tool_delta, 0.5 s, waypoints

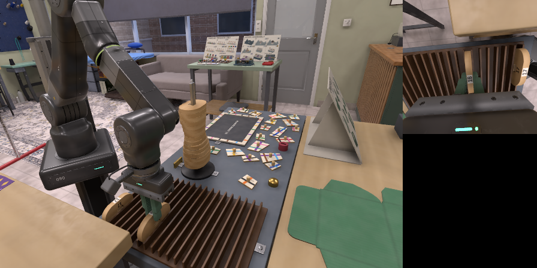R -137 406 413, 0 100 1, -89 -1 47, 13. Base. Camera 464, -2 43 90, 100 5 0

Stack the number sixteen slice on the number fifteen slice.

R487502395512498499487 B500500500
